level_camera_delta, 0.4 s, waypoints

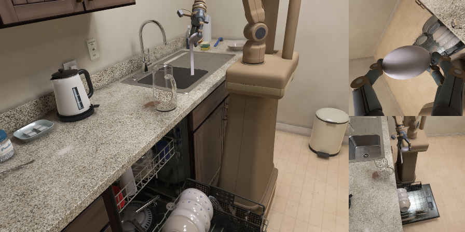R 72 216 1027, -17 75 -64, -26 59 76, 68, tips 0 -43 122, 10 47 123, -10 33 123. Camera 1288, -4 48 88, 100 7 0

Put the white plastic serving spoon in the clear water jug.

R434458538504516515485t500512500i500486500m500495500
